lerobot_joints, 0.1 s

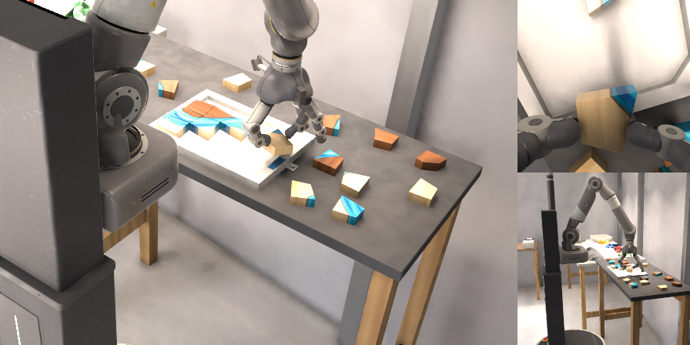R joints 16 22 1 128 -11 36 -1, 459 -114 71, 0 -1 -100, 92 -38 0, 40, tips 0 -33 159, 30 94 176, 0 30 160, -30 95 177. Torso joints 770. Base. Camera -679 -729 926, 70 40 -59, 55 -83 9
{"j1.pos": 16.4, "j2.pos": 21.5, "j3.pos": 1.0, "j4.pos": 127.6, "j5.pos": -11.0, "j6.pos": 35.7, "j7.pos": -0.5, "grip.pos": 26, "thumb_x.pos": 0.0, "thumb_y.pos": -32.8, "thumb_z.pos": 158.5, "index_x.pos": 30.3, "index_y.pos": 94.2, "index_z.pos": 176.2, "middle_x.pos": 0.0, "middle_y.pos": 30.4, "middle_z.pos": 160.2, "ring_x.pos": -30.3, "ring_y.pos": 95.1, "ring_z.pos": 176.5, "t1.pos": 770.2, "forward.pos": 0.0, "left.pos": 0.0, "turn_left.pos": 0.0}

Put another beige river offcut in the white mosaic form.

{"j1.pos": 12.1, "j2.pos": 20.4, "j3.pos": 3.8, "j4.pos": 129.7, "j5.pos": -11.7, "j6.pos": 34.6, "j7.pos": -0.3, "grip.pos": 16, "thumb_x.pos": 0.0, "thumb_y.pos": -25.7, "thumb_z.pos": 155.9, "index_x.pos": 30.3, "index_y.pos": 94.3, "index_z.pos": 176.1, "middle_x.pos": 0.0, "middle_y.pos": 19.9, "middle_z.pos": 156.6, "ring_x.pos": -30.3, "ring_y.pos": 95.0, "ring_z.pos": 176.6, "t1.pos": 770.2, "forward.pos": 0.0, "left.pos": 0.0, "turn_left.pos": 0.0}
